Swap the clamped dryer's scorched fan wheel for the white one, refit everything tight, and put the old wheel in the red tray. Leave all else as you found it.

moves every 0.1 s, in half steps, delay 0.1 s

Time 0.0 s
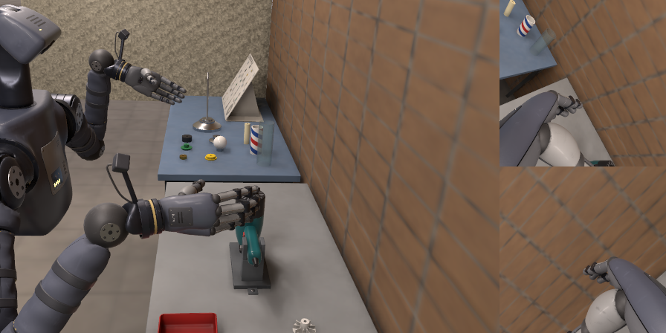C523 R491598456551504586586488450096t515488623i521606624m504606625r487607622l472604602e400662403 L442591610573514433442461429096t515512623i521394624m504394625r487393622l472396602e372652637

hold
R500496500 L500496500
R500486500e500486500 L500486500e500486500
R500472500e498470500 L500472500e500472498
R498458500e500458500 L500458500e500460500
R498450500e506454497 L498450500e501448506
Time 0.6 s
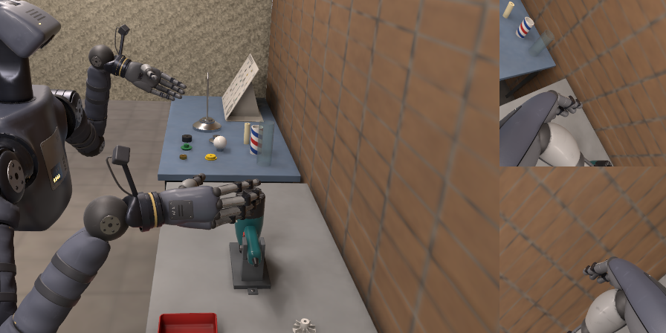C523 R491592456550504586586488450096t515488623i521606624m504606625r487607622l472604602e400656403 L442586610573514433442461429096t515512623i521394624m504394625r487393622l472396602e372646638

R500450500e508454497 L500448500e501448508
R502456500e504456498 L500454500e502454502
R500460500e500458500 L500460500e500460498
R500458500e498460500 L500460500e500462498
R498456500e500458500 L500456500e500458500
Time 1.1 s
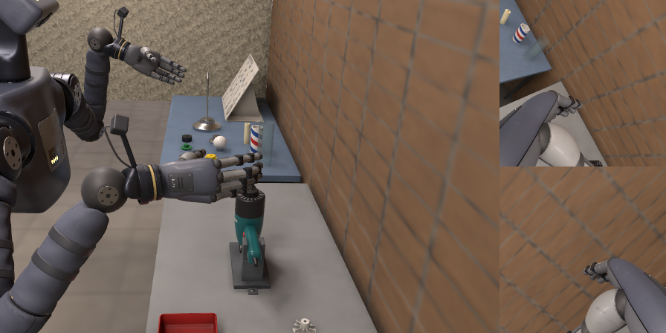C523 R491580456550504586586488450096t515488623i521606624m504606625r487607622l472604602e401644402 L442573610573514433442461429096t515512623i521394624m504394625r487393622l472396602e372634639

R500458500e500458500 L500458500e500458500
R500460500e498460500 L500460500e500462498
R500458500e500458500 L500458500e500460498
R500458500e498458502 L500458500e500458498
R500460500e498458502 L500460500e500460498
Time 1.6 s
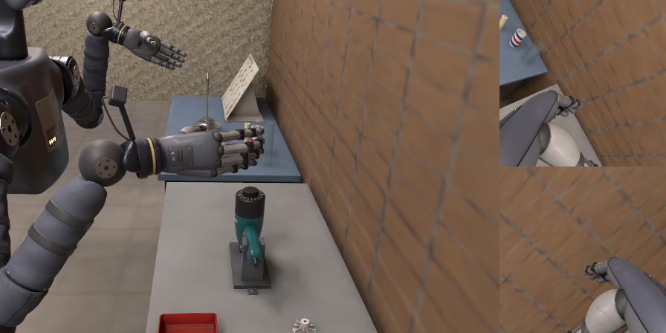C523 R491568456550504586586488450096t515488623i521606624m504606625r487607622l472604602e401633402 L442562610573514433442461429096t515512623i521394624m504394625r487393622l472396602e372622639

R500468500e492464503 L500466498e497468492
R500478500e490474503 L500478498e497480490
hold
hold
hold
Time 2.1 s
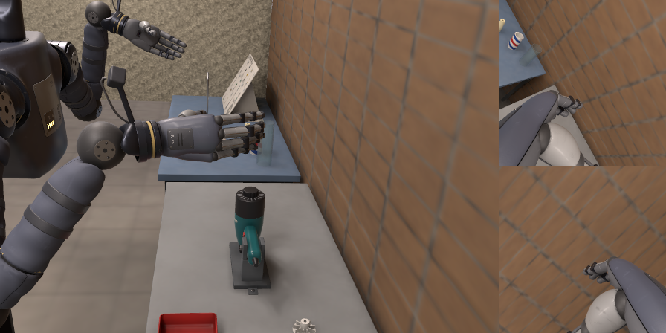C523 R491564456551504586586488450096t515488623i521606624m504606625r487607622l472604602e400627403 L442557610573514433442461429096t515512623i521394624m504394625r487393622l472396602e372618637

L500498502
hold
B500500497
B502500486
B504500468
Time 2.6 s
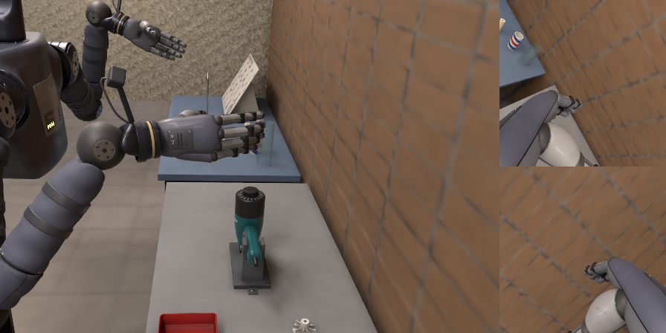C523 R490563455552504586585488449096t515488623i521606624m504606625r487607622l472604602e399627402 L443557609572514432441461429096t515512623i521394624m504394625r487393622l472396602e374618637

R502500496 L504500496 B506500454
R501502494 B506500454
B504500466
R498498502 L498498502
R497496506 L495498506
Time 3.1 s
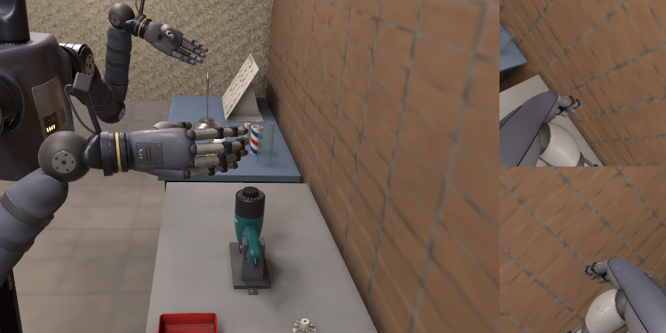C523 R484564437562504578578488438096t515488623i521606624m504606625r487607622l472604602e386627398 L458557596562515423432461438096t515512623i521394624m504394625r487393622l472396602e392618634

hold
hold
L502500498
hold
hold
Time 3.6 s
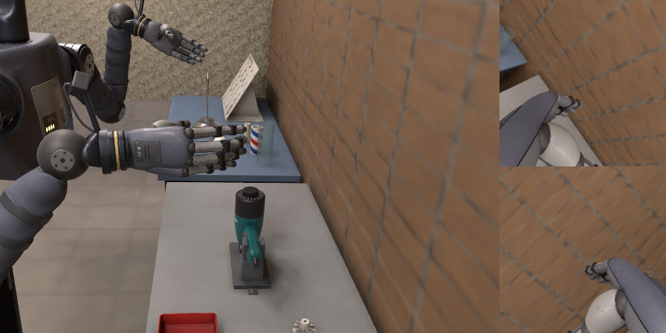C523 R484564438562504578578488439096t515488623i521606624m504606625r487607622l472604602e387627398 L457557597563514423432461437096t515512623i521394624m504394625r487393622l472396602e391618635

hold
hold
hold
hold
hold
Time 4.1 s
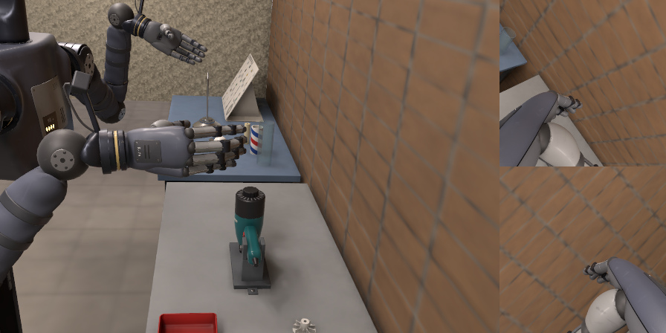C523 R484564439562504578578488439096t515488623i521606624m504606625r487607622l472604602e387627398 L457557598563514423432461437096t515512623i521394624m504394625r487393622l472396602e391618635

Li501500500r500511501l500502501
Li502500500m501500500r500542494l502524507
Li502500500m502500500r502563467l506554496
Lr503549448l507560468
Ll505537455
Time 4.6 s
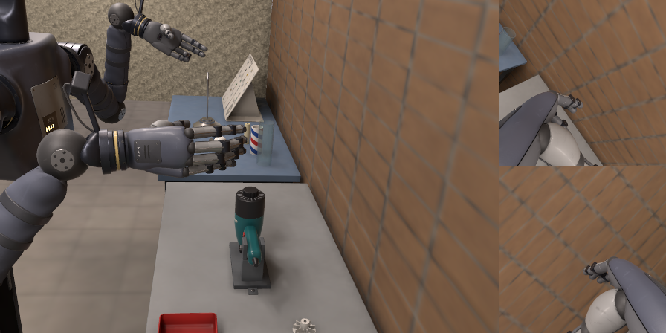C523 R484564439562504578578488439096t515488623i521606624m504606625r487607622l472604602e387627398 L457557598563514423432461437096t515512623i523395624m506394625r489458589l477452596e391618635

Ll501510466
Ll500500486
Lr500500498l500498495
Rm500498500 Lr500499496l500499497
Ri498500500m500481499r500489501l500498501
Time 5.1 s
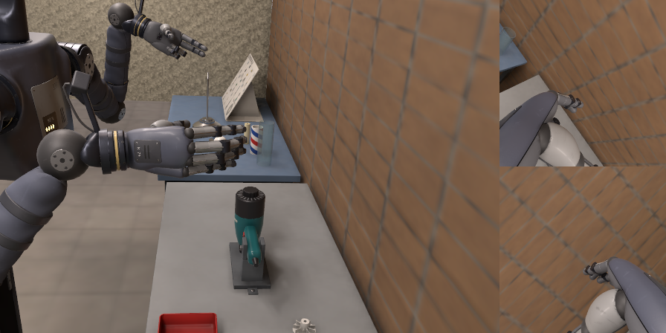C523 R484564439562504578578488439096t515488623i521606624m504606625r487607622l472604602e387627398 L457557598563514423432461437096t515512623i523394624m506394625r490460569l478461561e391618635

Ri496500500m500456485r500458494l502476507 Lr500500498
Ri495500500m502446462r502437467l506446496
Rm502460457r503451448l507440468
Ri498500500m502484470l505463455
Rl501490466
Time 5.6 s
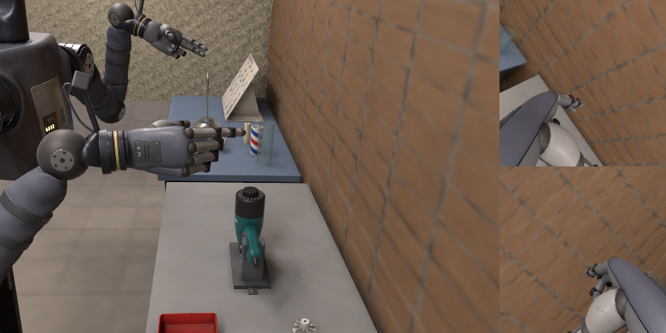C523 R484564439562504578578488439071t515488623i516604624m506544581r490540574l479538576e387627398 L457557598563514423432461437096t515512623i523394624m506394625r490460567l478461560e391618635

Rm500499494l500500486
Rm500500496r500500498l500502495
Rm500500497r500501496l500501497
R499498506504498500500
R499492514512494499500r500500498e502500500
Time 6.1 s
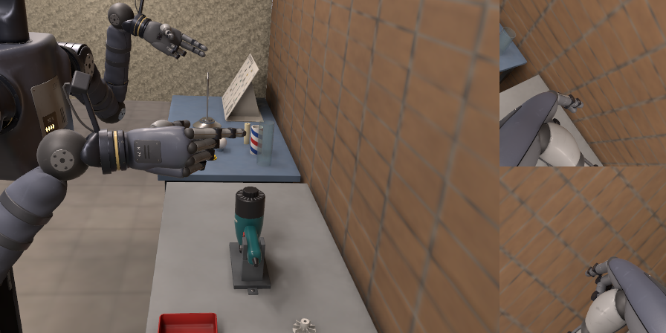C523 R484563439562503579578488439072t515488623i515606624m506544575r490540567l478539560e387628399 L457557598563514423432461437096t515512623i523394624m506394625r490460567l478461560e391618635

R498488522520488500500r500500499e504498500
R496484528526482500500e506498499
R493478535534478499500e508500501
R489474539542474502500e508500501
R488470543551470506500e510500503
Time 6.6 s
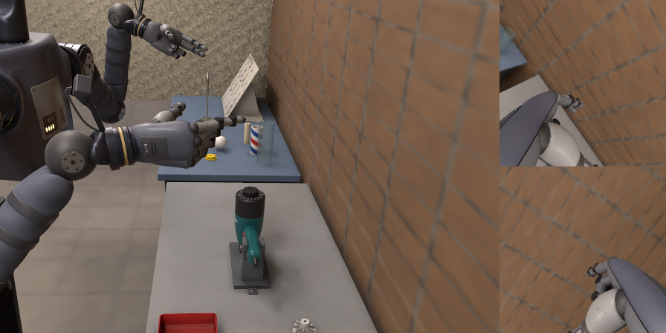C523 R482558448547481586588504452072t515488623i515606624m506544575r490540566l478539560e389627399 L457557598563514423432461437096t515512623i523394624m506394625r490460567l478461560e391618635

R486466545557466507500e512500503
R484462544563460511500e514500503
R481458540571456514500e514498503
R483458534576450520500e516498503
R482460528580446523500e518498502
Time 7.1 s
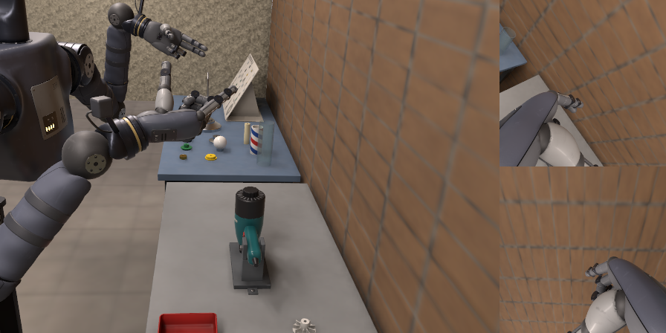C523 R477545458522434572595531500072t515488623i515606624m506544575r490540566l478539560e393627400 L457557598563514423432461437096t515512623i523394624m506394625r490460567l478461560e391618634

R488462521585442529500e518498502
R493466515589438535500e520496502
R501472508592434540500e520494502
R510482503592430544500e520496502
R520492500594428548500
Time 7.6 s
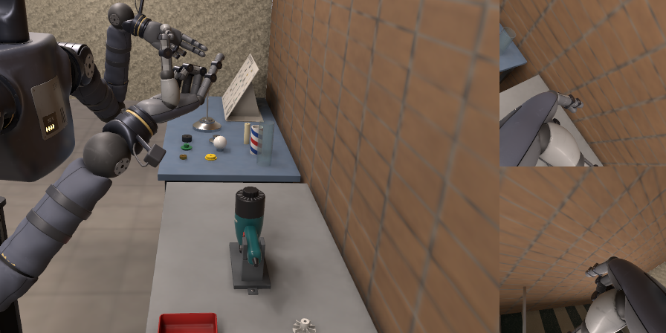C523 R476536459525404513560526575072t515488623i515606624m506544574r490540566l478539560e398626401 L457557598563514423432461437096t515512623i523394624m506394625r490460567l478461560e391618635

R528504500595428552500e523498506
R536516501597426554500e523500510
R545530506599428556500e523498508
R547544512597430558500e523496506
R550558518598432562500e523496506
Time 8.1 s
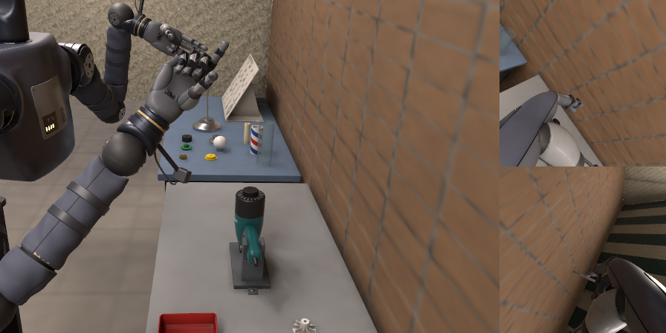C523 R488544459576442472502458591072t515488623i515606624m506544574r490540566l478539560e404625402 L457557598563514423432461437096t515512623i523394624m506394625r490460567l478461560e391618634

R550570524598438562500e522494504
R547580530598444564500e522492504
R539588537596452564500e520492504
R531594539592460564500e520490502
R523600540588468563500e520490502
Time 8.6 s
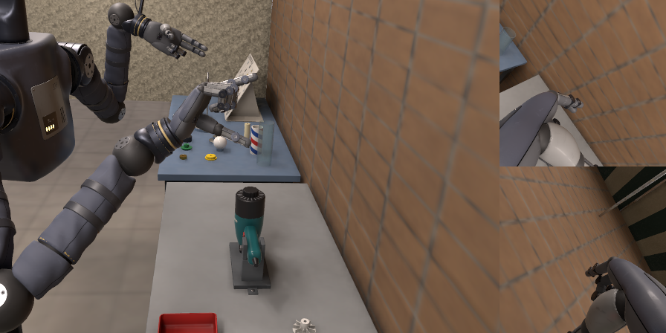C523 R501568468599514497514404525072t515488623i515606624m506544574r490540566l478539560e410624404 L457557598563514423432461437096t515512623i523394624m506394625r490460567l478461560e391618634

R516602541584476563500e520492502
R507600540577484562500e520490504
R499600536569492560500e518490504
R493598533563500559500e518490502
R486594529557504555500e516490503
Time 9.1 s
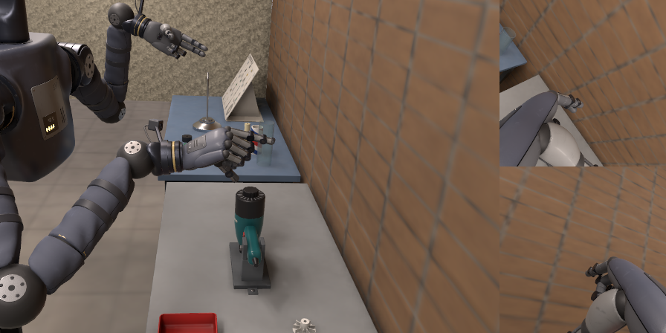C523 R501597480577554534564430468072t515488623i515606624m506544574r490540566l478539560e414622405 L457557598563514423432461437096t515512623i523394624m506394625r490460567l478461560e391618635

R480586524548510550500e516490503
R475580518540512547500e514492503
R475572512534514543500e514492503
R475564508527516538500e512494503
R476556506523516532500e510494503
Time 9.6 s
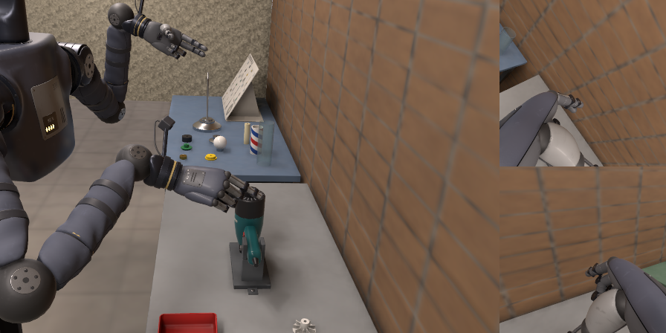C523 R495619485557566549578477441072t515488623i515606624m506544574r490540566l478539560e418620406 L457557598563514423432461437096t515512623i523394624m506394625r490460567l478461560e391618635

R478546504518514529500e508494501
R480538502512512523500e508494501
R482528500508510517500e506496501
R488518499505506512500e504498500
R494510501503502506500e502498500
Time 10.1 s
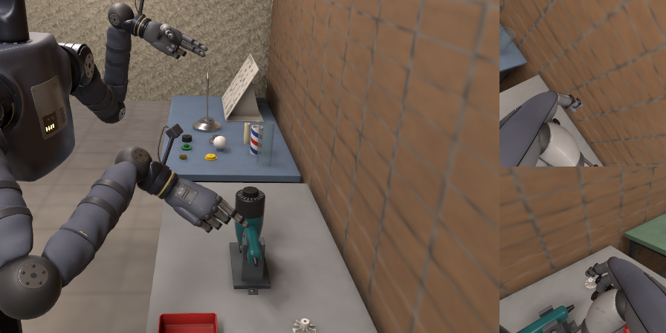C523 R489628485549570551573499432072t515488623i515606624m506544574r490540566l478539560e419619406 L457557598563514423432461437096t515512623i523394624m506394625r490460567l478461560e391618634

hold
hold
R500500500500500500500
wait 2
Le514504497
Le527508492
Le533508489
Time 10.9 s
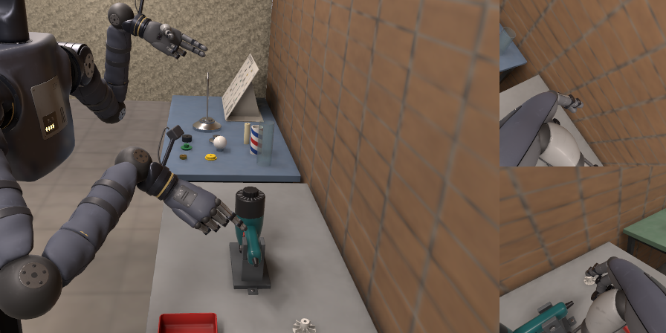C523 R489629485548571552573500432072t515488623i515606624m506544574r490540566l478539560e419619406 L457557598563514423432461437096t515512623i523394624m506394625r490460567l478461560e394618634

L505506494502502502500t500495501i500504501m500505500
L516520481510510503500t500491503i500508503m500505501r500500499l501500499
L527536466519520506500t500497501i500503501m500501500l501500500
L534544457523524508500m500501500
L540548452527524510500
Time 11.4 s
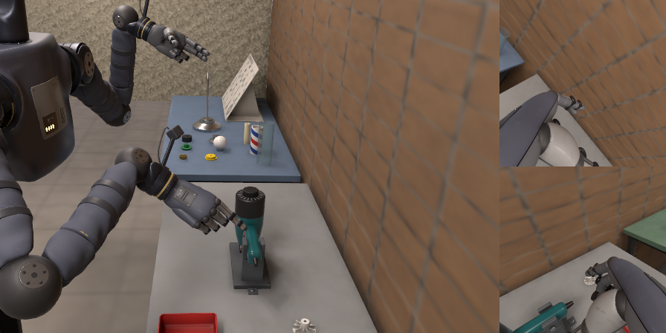C523 R489629485548571552573500432072t515488623i515606624m506544574r490540566l478539560e419619406 L461563592554523419428464441093t515507625i523400626m506397626r490460566l479461560e396619633

L540550450527524508500
L540550450529524508500
L540548450529524508500
L540546450529522508500e520458524
L538548449531522505500e526450524
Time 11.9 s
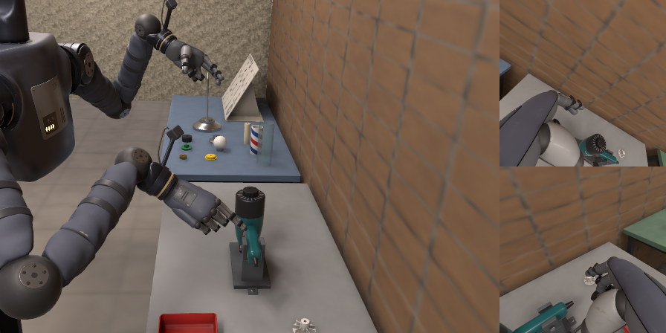C523 R489629485548571551573500432072t515488623i515606624m506544574r490540566l478539560e419619406 L471577579533548419418472450094t515508624i523399626m506398626r490460566l479461560e397611638

L538546449531522505500
L538546451530520503500
L536546453530518503500e549442512
L536546453530518503500e575480486
L538544451530518503500e587510466
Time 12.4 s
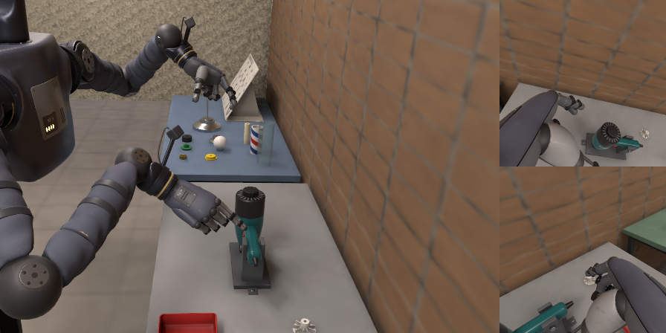C523 R489629485549571551573499432072t515488623i515606624m506544574r490540566l478539560e419619406 L480591566515570431410481460094t515508624i523399626m506398626r490460566l479461560e409597642

L540546448532518503500e590518454
L538548447534518501500e584512453
L534548447534518501500
L534548447534518501500
L534548447534516499500
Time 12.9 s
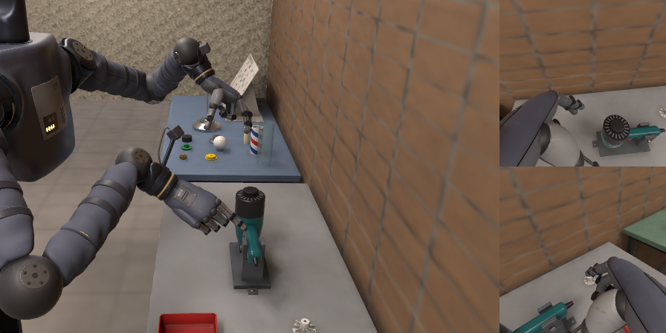C523 R489629485548571551573500432072t515488623i515606624m506544574r490540566l478539560e419619406 L489604554503589454405489472094t515508624i523399626m506398626r490460566l479461560e432601628

L534548447534516499500
L534548449534516499500
L534548449534514499500
L532546451532514497500
L528542453530512497500
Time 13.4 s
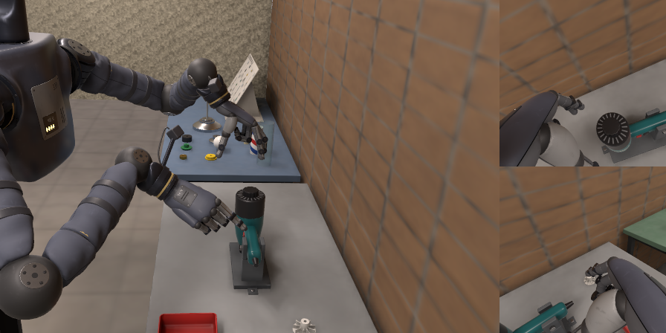C523 R489629485548571551573500432072t515488623i515606624m506544574r490540566l478539560e419619406 L499618541499599483401496484094t515508624i523399626m506398626r490460566l479461560e447603611

L523534464526510498500
L516524475518514496500
L507512487508534497500
L502504498502560500500
L498500502500586500500e473480559
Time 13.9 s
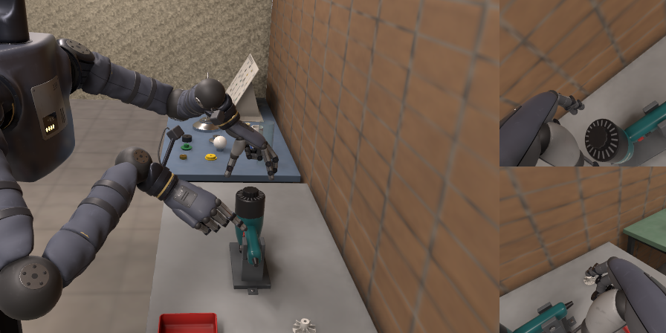C523 R489629485548571552573500432072t515488623i515606624m506544574r490540566l478539560e419619406 L503624534500600501400499506094t515508624i523399626m506398626r490460566l479461560e449602608

L498498502498604500500
L500498502498610500500
L500498500496608500500e495458531
R500500498 L500498500496604500500
L502496502498600500500
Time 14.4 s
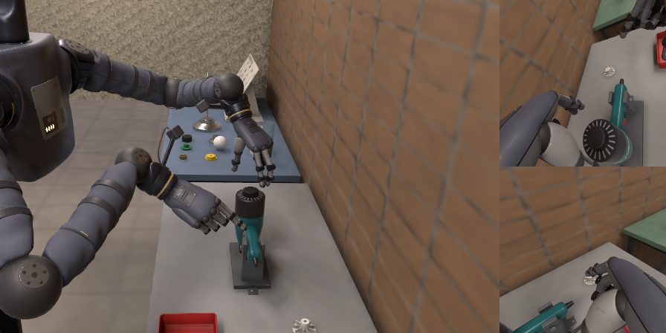C523 R489629485548571552573500432072t515488623i515606624m506544574r490540566l478539560e419619406 L503625535500600501445499584094t515508624i523399626m506398626r490460566l479461560e446594617

L500498498498604500500
L500496498498608500500
L500500498498612500500e550478428
L500500500500614500500
L500498500500614500500
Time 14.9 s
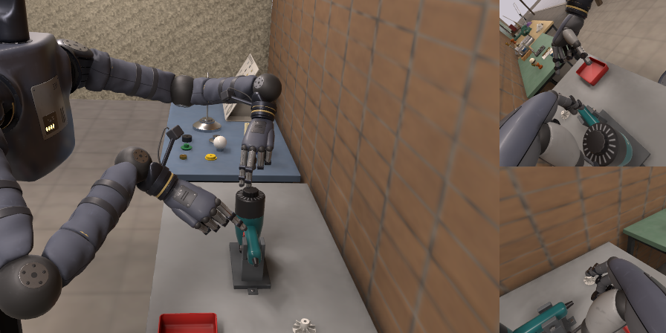C523 R489629485548571551573500432072t515488623i515606624m506544574r490540566l478539560e419619406 L503625535500600500539500592094t515508624i523399626m506398626r490460566l479461560e458590601

L500498498500614500500e544454404
L500500498500614498500e541426412
L500500500502614498500e529420417
L500498502502608498500e522416424
Re502506500 L500498502500598500500e511420435
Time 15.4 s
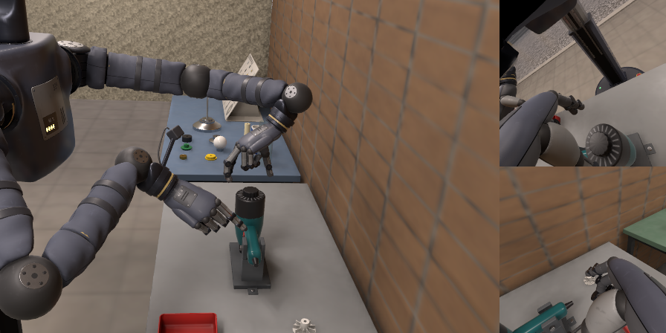C523 R489629485548571552573500432072t515488623i515606624m506544574r490540566l478539560e419619406 L503625534500600500599500512094t515508624i523399626m506398626r490460566l479461560e467573578

L500498504500566500500e506444457
L500500502502530500500
hold
L500502502500500500500
L500502500
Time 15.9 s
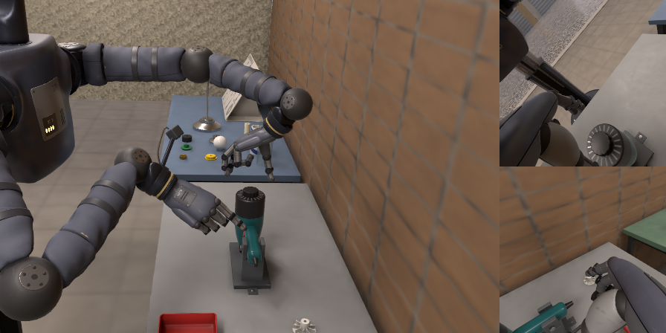C523 R489629485548571552573500432072t515488623i515606624m506544574r490540566l478539560e419619406 L503624535500600500596500473094t515508624i523399626m506398626r490460566l479461560e467566573

L502522498
L504550498
L504562498
L504558498
L504546500
